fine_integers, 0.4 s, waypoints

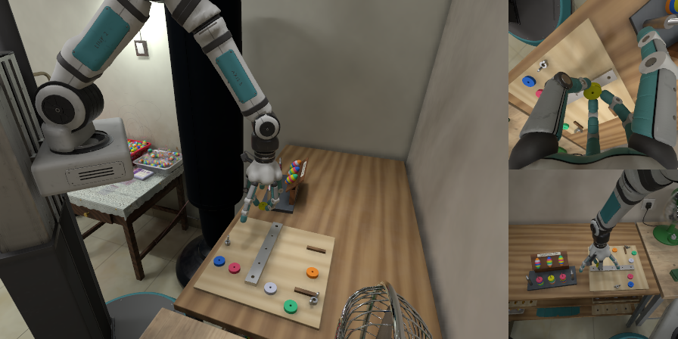R 506 -166 115, 0 0 -100, 74 -68 0, 25, tips 0 -19 146, 93 -30 143, 12 16 146, -13 18 146, -95 -31 143. Camera 169 -811 612, 38 80 -46, 90 -43 1
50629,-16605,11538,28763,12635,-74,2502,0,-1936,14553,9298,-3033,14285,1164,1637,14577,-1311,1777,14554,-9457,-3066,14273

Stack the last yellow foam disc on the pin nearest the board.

57678,-7256,12880,28629,13028,49,1044,0,-1726,14429,9729,-3183,14141,1048,1402,14458,-1211,1677,14554,-9661,-3163,14062
